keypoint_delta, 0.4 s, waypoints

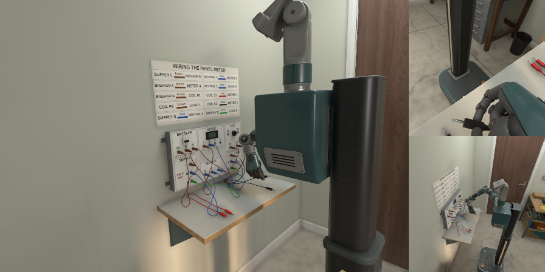R 283 402 1043, 44 90 4, -32 20 -93, 1, tips 15 35 107, 21 56 108, 6 45 62, -10 44 56, -22 42 51. Base. Camera 474, -1 15 99, 100 6 0

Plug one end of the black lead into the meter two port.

R495453466465497563479499571t505512493i500488493m500500500r500500500l500500500 B500500500
